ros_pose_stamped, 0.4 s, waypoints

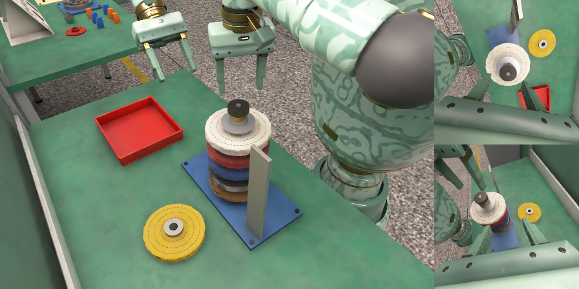R 509 -143 324, -10 73 -68, 99 13 0, 66. L 413 -17 336, -1 0 -100, 97 -25 -1, 65. Base. Camera 642 450 675, -25 -67 -70, -92 38 -4
right_pose: {position: {x: 0.5090, y: -0.1425, z: 0.3235}, orientation: {x: -0.603, y: -0.690, z: -0.265, w: 0.301}}
right_gripper: {position: 0.0662}
left_pose: {position: {x: 0.4127, y: -0.0170, z: 0.3363}, orientation: {x: -0.792, y: -0.611, z: 0.001, w: 0.004}}
left_gripper: {position: 0.0650}
base: {forward: 0.0000, left: 0.0000, turn_left: 0.000}

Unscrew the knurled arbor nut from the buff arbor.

right_pose: {position: {x: 0.5095, y: -0.1426, z: 0.3235}, orientation: {x: -0.603, y: -0.690, z: -0.265, w: 0.301}}
left_pose: {position: {x: 0.4167, y: -0.0174, z: 0.2854}, orientation: {x: -0.746, y: -0.666, z: 0.006, w: 0.003}}
base: {forward: 0.0000, left: 0.0001, turn_left: 0.000}
